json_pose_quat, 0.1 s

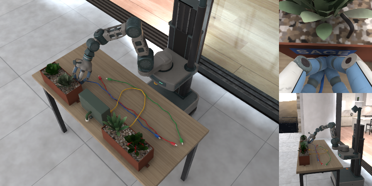R 648 -212 63, 63 4 -78, -51 -73 -45, 0, tips 0 -7 159, 12 0 159, 0 10 159, -17 0 160. Camera 1174 916 1415, -43 -45 -78, -72 70 -1
{"arm": {"position": [0.648, -0.212, 0.063], "rotation": [0.138, -0.880, 0.340, -0.303], "gripper": 0.000, "thumb": [0.000, -0.007, 0.159], "index": [0.012, 0.000, 0.159], "middle": [0.000, 0.010, 0.159], "ring": [-0.017, 0.000, 0.160]}}

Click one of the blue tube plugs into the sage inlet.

{"arm": {"position": [0.651, -0.211, 0.061], "rotation": [0.138, -0.879, 0.340, -0.305], "thumb": [0.000, 0.002, 0.154], "index": [-0.002, 0.000, 0.153], "middle": [0.000, -0.002, 0.153], "ring": [0.001, 0.000, 0.153]}}
